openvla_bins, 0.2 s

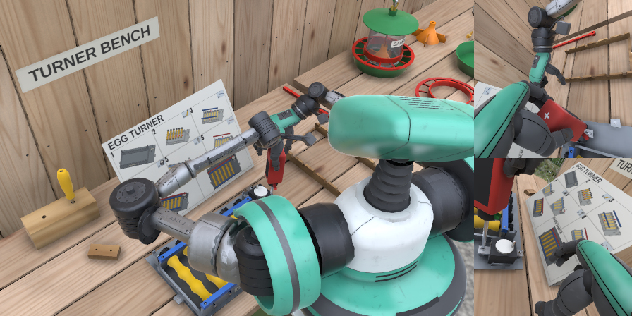R 109 -23 1497, -18 81 56, -96 -2 -27, 69, tips 15 5 124, 24 89 126, 6 88 125, -10 41 66, -21 39 60. L 98 3 1309, -1 70 71, -22 69 -69, 33, tips 28 -22 124, 20 -73 125, 5 -66 124, -10 -43 56, -22 -42 51. Base. Camera 1123, 1 -72 -70

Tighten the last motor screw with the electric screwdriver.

128 128 128 128 128 128 183 128 128 128 128 128 128 128 128 128 128 128 128 128 128 128 128 128 128 127 109 111 51 127 128 129 128 129 128 128 129 128 128 128 128 128 128 128 128 128 128
